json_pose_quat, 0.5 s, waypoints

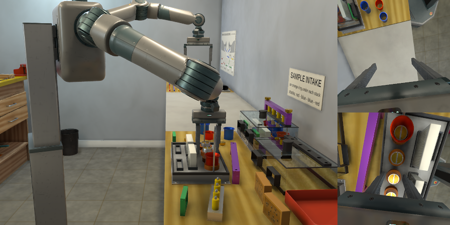R 476 -322 46, 0 0 -100, -92 40 0, 64. L 750 275 327, 0 0 -100, -89 46 0, 128. Base. Camera -164 -1388 483, 39 89 -22, 92 -40 0
{"right": {"position": [0.476, -0.322, 0.046], "rotation": [0.003, 0.548, -0.837, 0.000], "gripper": 0.064}, "left": {"position": [0.750, 0.275, 0.327], "rotation": [0.001, -0.521, 0.853, 0.000], "gripper": 0.128}, "base": [0.000, 0.000, 0.000]}

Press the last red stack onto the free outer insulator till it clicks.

{"right": {"position": [0.563, -0.294, 0.102], "rotation": [0.002, 0.551, -0.834, 0.000]}, "left": {"position": [0.749, 0.275, 0.327], "rotation": [0.000, -0.521, 0.853, -0.001]}, "base": [0.000, -0.001, 0.001]}
